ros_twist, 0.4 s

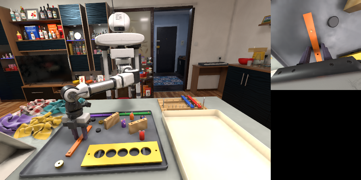R 792 -305 17, 0 1 -100, 34 94 1, 36. Base. Camera 1324 -146 411, -92 21 -33, 23 97 -4

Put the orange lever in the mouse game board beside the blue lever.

twist: {linear: {x: 0.000, y: 0.000, z: 0.000}, angular: {x: 0.00, y: 0.00, z: 0.00}}
gripper: {position: 0.000}
cmd_vel: {linear: {x: 0.000, y: 0.000}, angular: {z: 0.000}}
